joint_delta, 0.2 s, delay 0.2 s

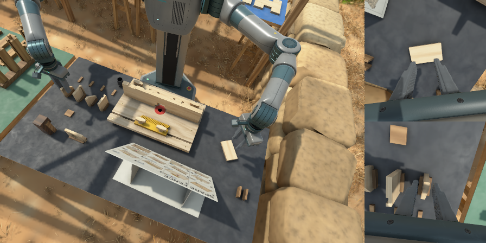R joints 92 65 -103 100 -91 79 -135, 577 -450 851, 0 0 -100, -17 -99 0, 32. L joints 98 49 -102 70 -83 86 -47, 705 453 930, -1 0 -100, -93 -38 0, 40. Torso joints 660. Base. Camera 1116 159 1748, -49 3 -87, -18 98 13

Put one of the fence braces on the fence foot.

R500500500500500500500468 B500500500
